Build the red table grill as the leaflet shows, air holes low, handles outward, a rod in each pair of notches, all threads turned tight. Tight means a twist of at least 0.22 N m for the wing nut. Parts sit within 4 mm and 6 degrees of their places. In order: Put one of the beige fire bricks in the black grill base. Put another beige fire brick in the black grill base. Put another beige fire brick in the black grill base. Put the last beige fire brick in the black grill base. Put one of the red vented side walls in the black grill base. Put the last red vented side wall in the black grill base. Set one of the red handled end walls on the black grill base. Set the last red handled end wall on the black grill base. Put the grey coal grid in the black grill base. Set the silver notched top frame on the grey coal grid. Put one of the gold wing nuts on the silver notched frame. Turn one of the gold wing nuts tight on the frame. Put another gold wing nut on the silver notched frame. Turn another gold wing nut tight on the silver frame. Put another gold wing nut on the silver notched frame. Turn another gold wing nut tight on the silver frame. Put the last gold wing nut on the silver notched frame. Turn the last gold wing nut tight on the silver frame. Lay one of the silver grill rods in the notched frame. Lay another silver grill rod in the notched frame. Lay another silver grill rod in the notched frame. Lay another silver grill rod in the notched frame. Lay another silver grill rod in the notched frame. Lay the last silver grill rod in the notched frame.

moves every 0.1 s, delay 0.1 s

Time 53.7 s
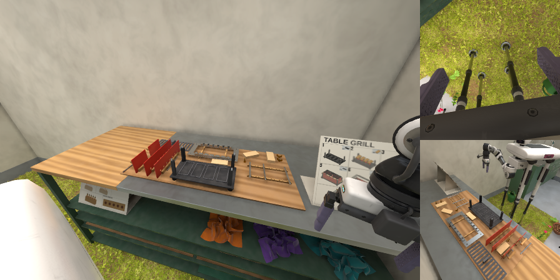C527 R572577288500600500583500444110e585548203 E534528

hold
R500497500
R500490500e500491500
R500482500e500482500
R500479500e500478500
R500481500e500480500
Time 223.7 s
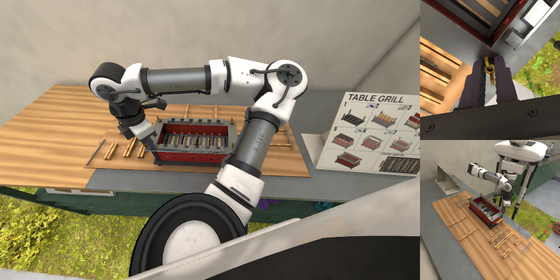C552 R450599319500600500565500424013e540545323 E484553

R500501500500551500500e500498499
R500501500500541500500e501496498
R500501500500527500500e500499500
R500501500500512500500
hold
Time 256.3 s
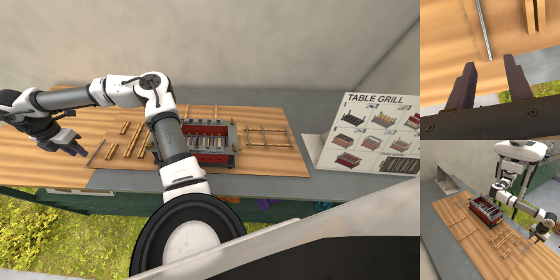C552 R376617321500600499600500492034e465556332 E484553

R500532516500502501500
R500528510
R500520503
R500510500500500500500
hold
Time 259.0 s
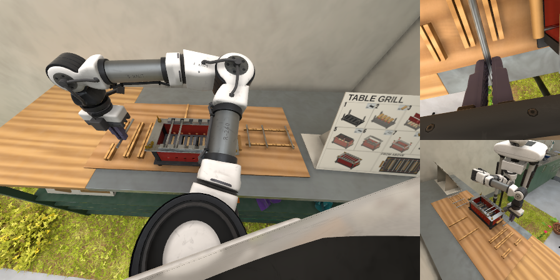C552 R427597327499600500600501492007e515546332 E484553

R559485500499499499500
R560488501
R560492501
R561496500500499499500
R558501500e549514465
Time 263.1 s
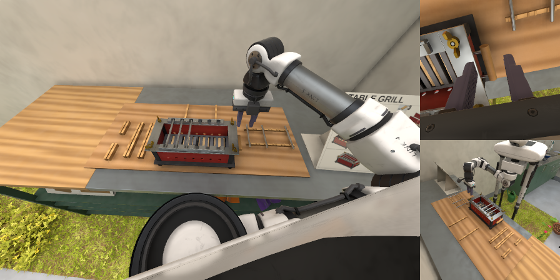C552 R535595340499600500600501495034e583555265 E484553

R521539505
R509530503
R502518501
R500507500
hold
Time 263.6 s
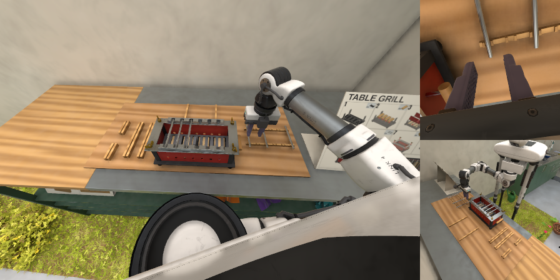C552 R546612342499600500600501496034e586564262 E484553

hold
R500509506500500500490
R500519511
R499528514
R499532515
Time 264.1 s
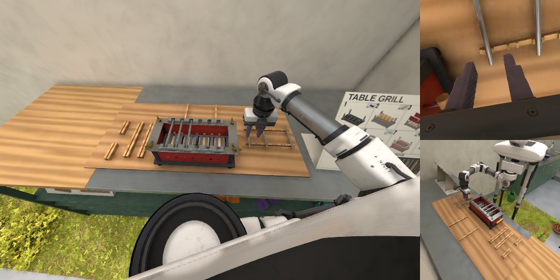C552 R546616345500600500600500496034e585566264 E484553

R500528510
R500520503
R500510500
hold
hold
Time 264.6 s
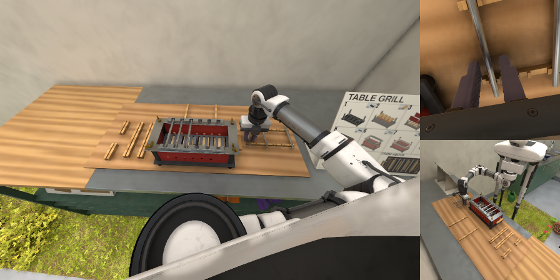C552 R545629349500600500600500496024e585572268 E484553

hold
hold
hold
R500500500500501500476
hold
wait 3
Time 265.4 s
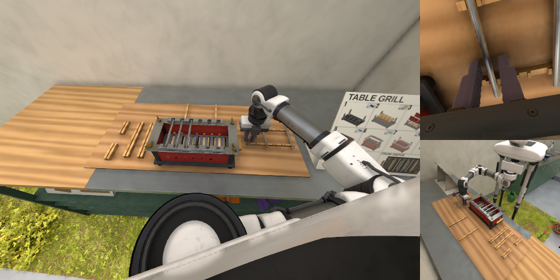C552 R546629349500600500600500495014e585572268 E484553

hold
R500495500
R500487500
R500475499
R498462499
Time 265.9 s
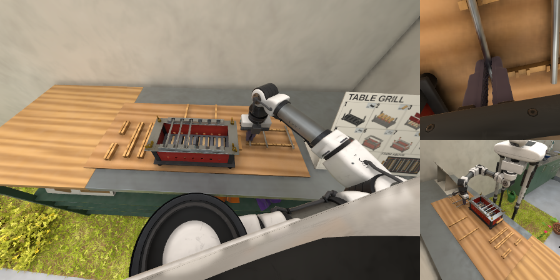C552 R545626349499600500600501495007e585571268 E484553

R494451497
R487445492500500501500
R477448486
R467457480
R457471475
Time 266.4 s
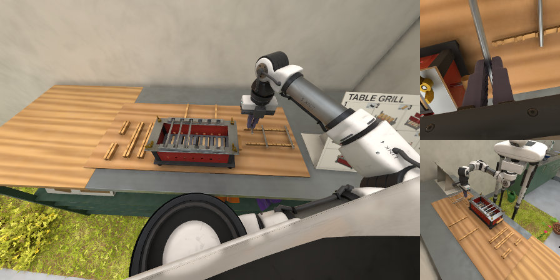C552 R540601345499600501600501495008e584558267 E484553

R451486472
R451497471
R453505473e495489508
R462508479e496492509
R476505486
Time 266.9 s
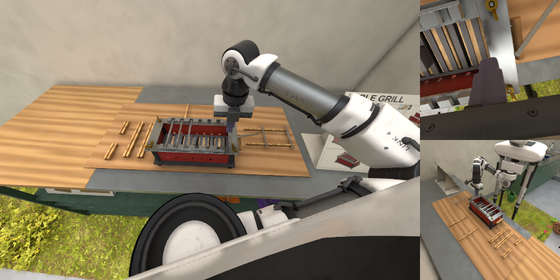C552 R515594330500600500600500495000e581550270 E484553

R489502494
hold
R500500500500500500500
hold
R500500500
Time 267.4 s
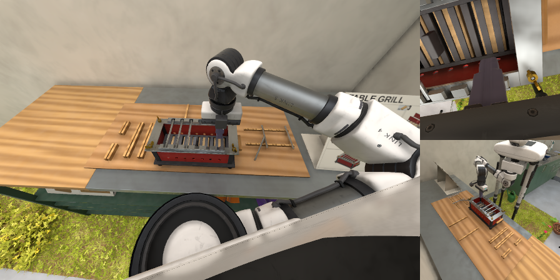C552 R509596326499600500600501495000e580549272 E484553

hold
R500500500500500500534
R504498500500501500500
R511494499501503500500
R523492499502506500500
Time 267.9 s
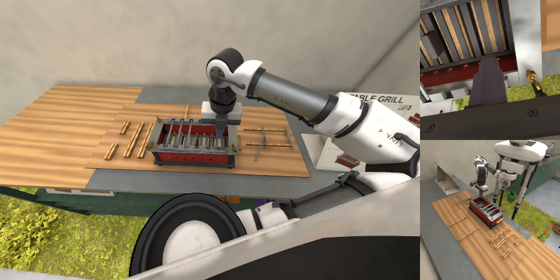C552 R510595326500600500600500494003e580549271 E484553

R535492498502510500500
R545499498503513500500
R551509497504514499500
R550520497503514498500e506516460
R546530498503513498500e504518464
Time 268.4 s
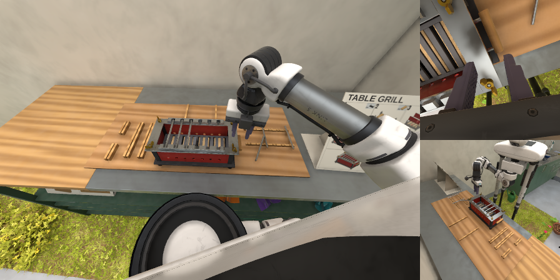C552 R529594326500600505597501475034e585554254 E484553

R539536498503511499500
R531537498502508499500e504535480
R521532498501505499500e503544493
R512523499501504499500e503541498
R506513500e500527501
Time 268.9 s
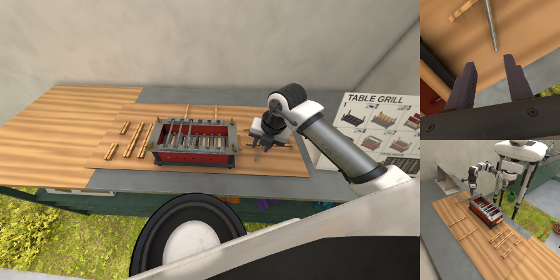C552 R549611325503600509591501458034e587570240 E484553

Re500511501
hold
hold
R500502502500500500490
R502508507e501492502
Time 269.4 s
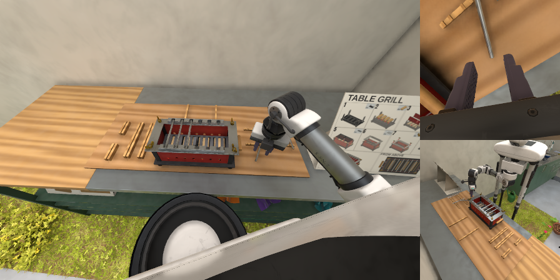C552 R550615325504599510590501456034e587578240 E484553

R505516512500499500500e501489503
R508525516501499499500e501498506
R509530517
R505527511
R501519504
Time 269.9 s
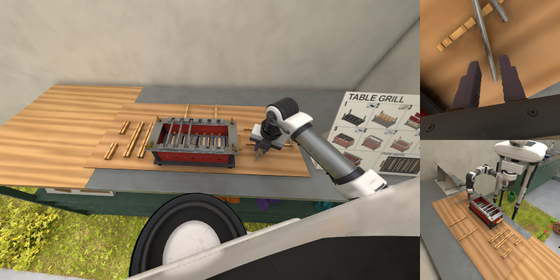C552 R553625331504599510590501457024e587576243 E484553

R500510500
hold
hold
hold
R500500500500499500476
hold
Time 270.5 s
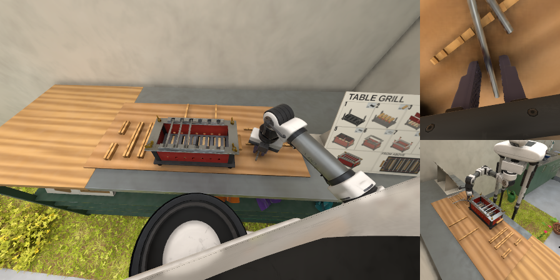C552 R554630332504599511590501457024e587579244 E484553

hold
hold
hold
hold
R500495500
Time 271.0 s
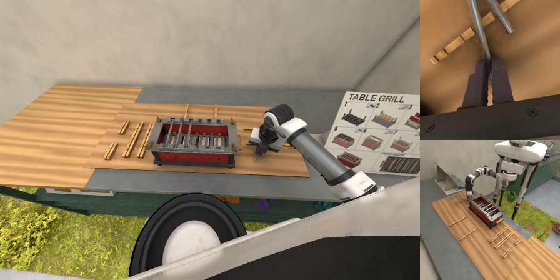C552 R554630332504599511591501458007e587579244 E484553

R500487500
R498475499
R493463499500499500500
R485455498499497501500
R475451497498494501500
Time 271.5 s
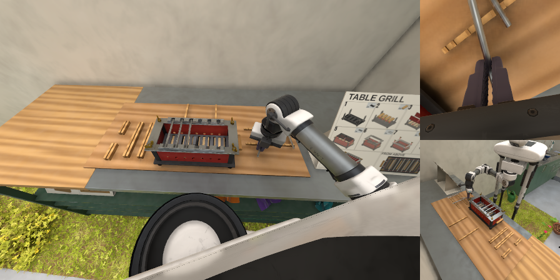C552 R552619332504599511591501458007e587573244 E484553

R465452496498491501500
R457457495497489501500e494457520
R451465494496488501500e492458524
R447473494496487501500e491470532
R446484494496487502500
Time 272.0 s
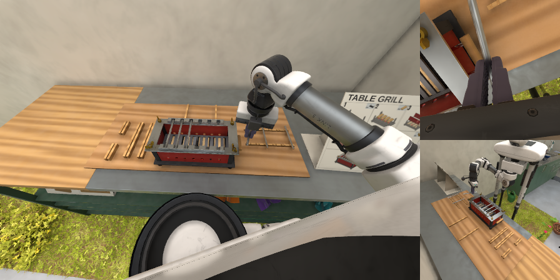C552 R533596329502600507597500474007e585555255 E484553

R450496494496487501500
R460505495496490501500
R473510496497494501500
R486509498499496501500
R495504500
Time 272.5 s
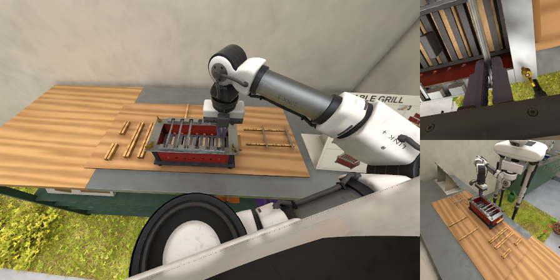C552 R510594326500600500600500494007e580549272 E484553

hold
hold
R500500500
R500502500
R500507500
R500510500500501500500
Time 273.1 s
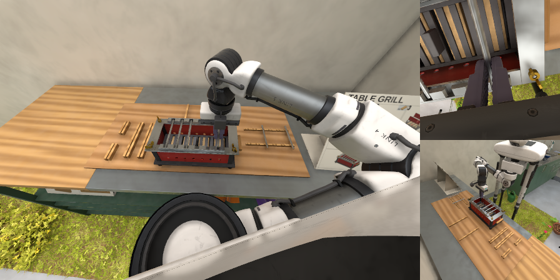C552 R508596326499600500600501496007e580550273 E484553

R499509500
R500508500
R500507500e500499499
R500505500
R500503500
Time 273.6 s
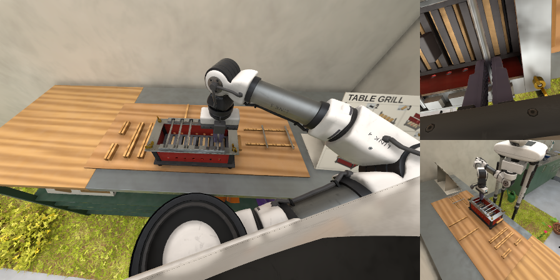C552 R508601326499600500600501495007e581552273 E484553

hold
hold
R500500500500500500513
hold
hold
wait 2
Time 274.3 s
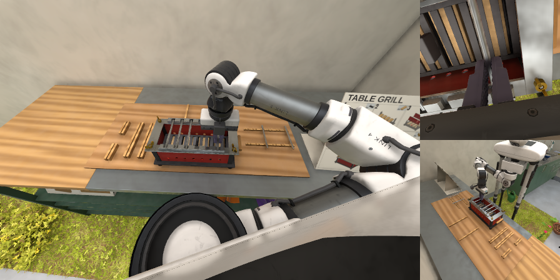C552 R508602326499600500600501495012e581552273 E484553

hold
R500498500
R500491500
R503483501500500500514
R516480504
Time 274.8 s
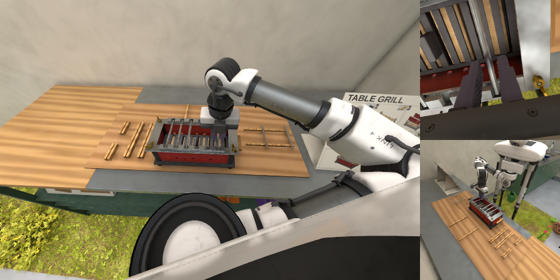C552 R508599326499600500600501495020e581551273 E484553

R532482509
R546493512
R554506514e507506471
R557515515500499499500e504499471
R557518515e504505478
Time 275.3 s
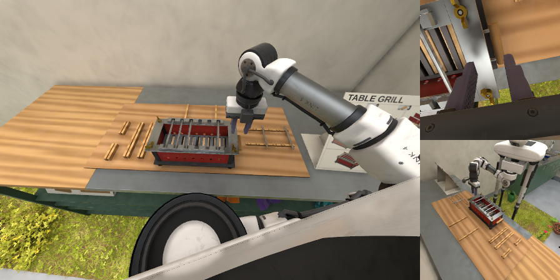C552 R530595332499600500600501495034e583553263 E484553

R556521515
R554523514
R549525513
R543525511
R530522508
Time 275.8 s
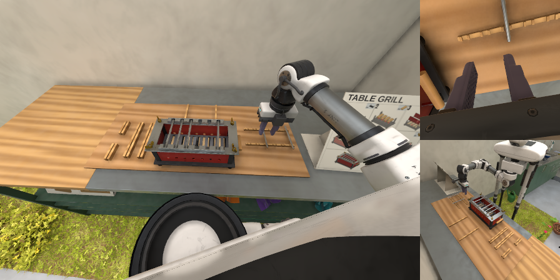C552 R558607340499600500600501496034e586560255 E484553

R516517505
R506510503
hold
hold
hold
R500509505500500500490
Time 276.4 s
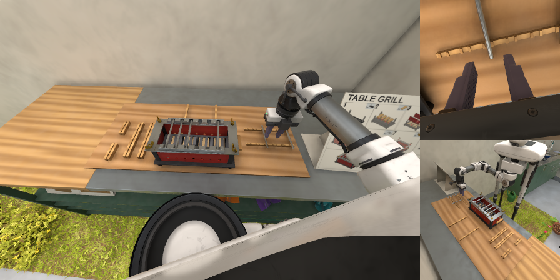C552 R564613342499600501600501496034e586564255 E484553

R500519510
R501528514
R501532514
R500527509
R500519503
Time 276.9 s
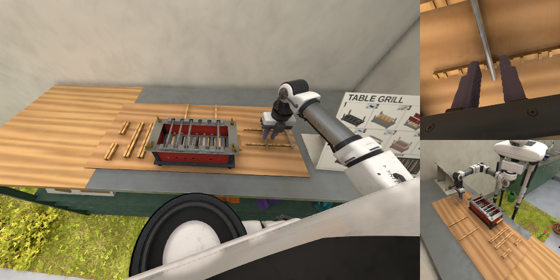C552 R565624347499600500600501496024e586570259 E484553

R500510500
hold
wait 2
R500500500500500500476
hold
hold
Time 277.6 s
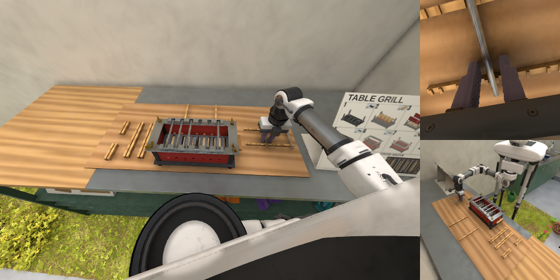C552 R565629348499600501600501496024e586572260 E484553

hold
hold
hold
R501495500
R501486500
R494475498
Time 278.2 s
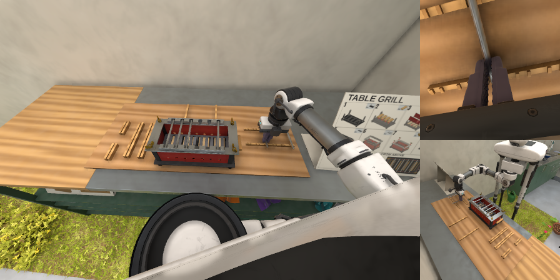C552 R565628348499600501600501495007e586572260 E484553

R484465495
R472459492
R461457488
R454460486
R450464484
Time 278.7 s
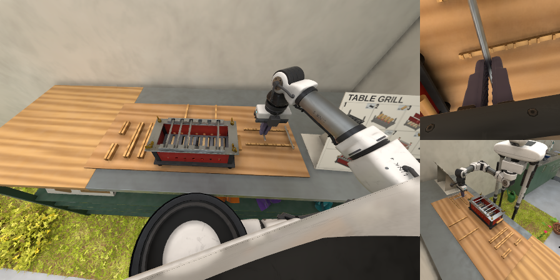C552 R553610344500600501600500496007e585562260 E484553

R447468484
R445472483
R443477482
R441483481e489477519
R443492482500501501500e487478522
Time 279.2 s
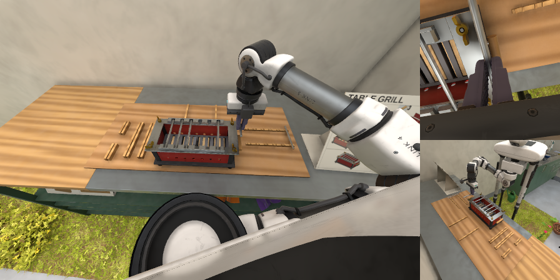C552 R525593335500600500600500496007e582550267 E484553

R448502484e487484524
R458509487e489491522
R472511492e493497516
R485509496e496500510
R494505498e498500504
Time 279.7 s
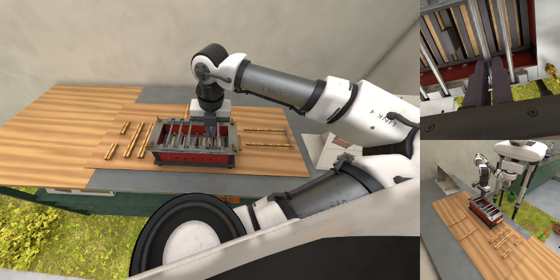C552 R501594327500600500600500495007e576542277 E484553

hold
hold
hold
R500504500
R500509499
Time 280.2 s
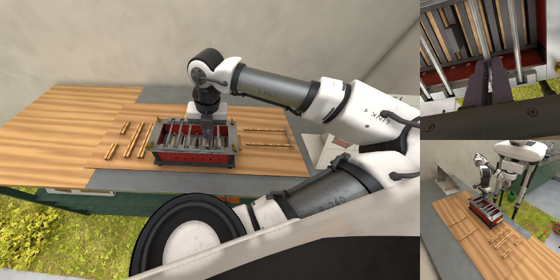C552 R499596326500600500600500495007e575542278 E484553

R500510500
R501508500
R501507500
R500507500
hold
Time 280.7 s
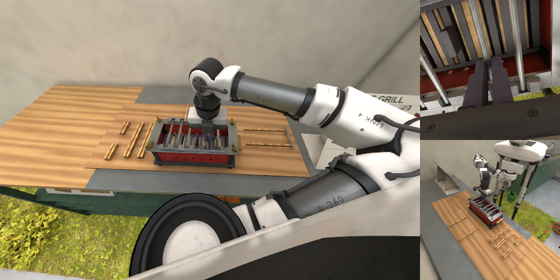C552 R499600326499600500600501495007e576544279 E484553

hold
R500500500
hold
R500500500499500500513
hold
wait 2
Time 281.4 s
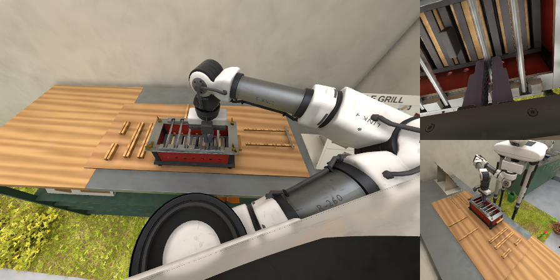C552 R499601326500600499600500495007e576544279 E484553

hold
hold
R500499500
R500491500
R503482500500500500514
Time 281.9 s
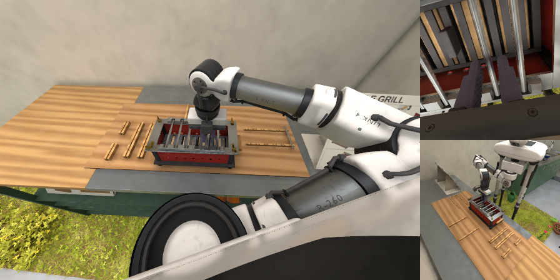C552 R499601326500600499600500495020e576544279 E484553

R520481503500500499500
R538485506500500498500
R552495508500500498500e513510468
R559505509500500497500e513514467
R561510509500500497500e511516469
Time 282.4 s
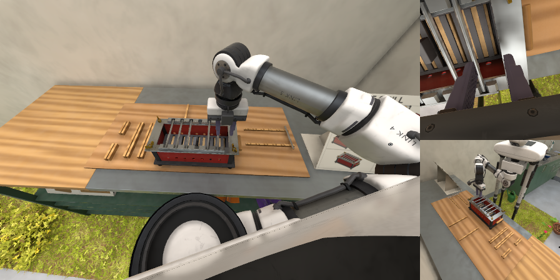C552 R517594329502600500600498495034e580546269 E484553

R561512509500500497500
R562514509500500497500
R561516509500500496500
R561517509500500496500
R561517509500500497500
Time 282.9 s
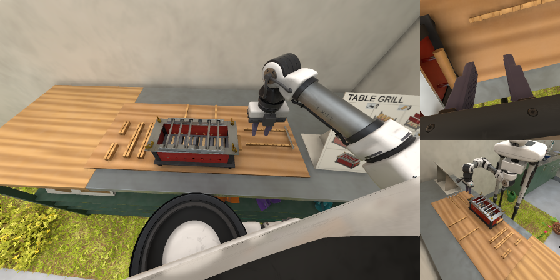C552 R550601334507600500600493495034e585555255 E484553

R560517509500500497500
R559517509500500496500
R556517509
R551516508500500497500
R538512506
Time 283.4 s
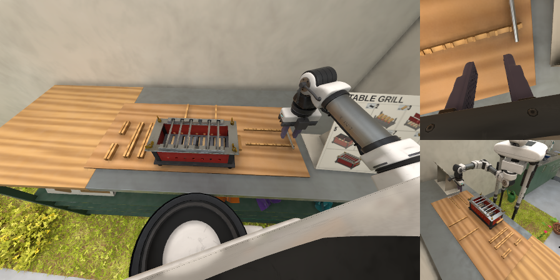C552 R582610339511599499599489495034e586562251 E484553

R524507505501499498500
R511504503
hold
R500500501500500499500
hold
